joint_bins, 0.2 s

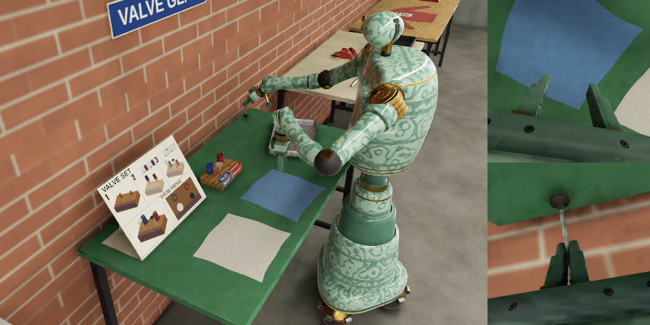R joints 45 37 -31 53 40 -50 41, 657 -495 90, 66 -24 -71, 34 94 0, 5. L joints 60 46 -64 113 111 -120 92, 410 203 167, -1 -4 -100, 16 99 -4, 52. Torso joints 405. Base. Camera 349 1726 1151, 12 -83 -54, -99 -14 0

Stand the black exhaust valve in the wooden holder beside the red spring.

125 134 134 150 139 103 140 0 119 130 140 128 124 145 115 120 128 128 128 128
